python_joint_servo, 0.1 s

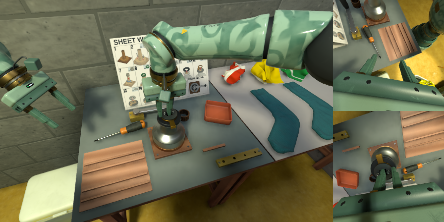R joints 116 -2 -111 71 -95 90 -159, 522 49 940, 0 0 -100, -36 93 0, 18. L joints 126 71 -124 93 -73 90 -116, 465 346 952, -10 -57 -82, -98 17 0, 63. Torso joints 259. Base. Head 6 46. Camera 180 8 1295, 70 7 -72, 10 -100 0
right.servo_j([2.028, -0.039, -1.930, 1.247, -1.659, 1.578, -2.783])
right.gripper.move(0.018)
left.servo_j([2.192, 1.242, -2.167, 1.625, -1.280, 1.574, -2.026])
left.gripper.move(0.063)
torso.move(0.259)
base.move(0.000, 0.000, 0.000)
head.move(0.100, 0.797)

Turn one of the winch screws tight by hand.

right.servo_j([2.026, -0.042, -1.930, 1.241, -1.659, 1.579, -2.788])
right.gripper.move(0.000)
left.servo_j([2.191, 1.242, -2.167, 1.624, -1.280, 1.574, -2.027])
head.move(0.102, 0.797)
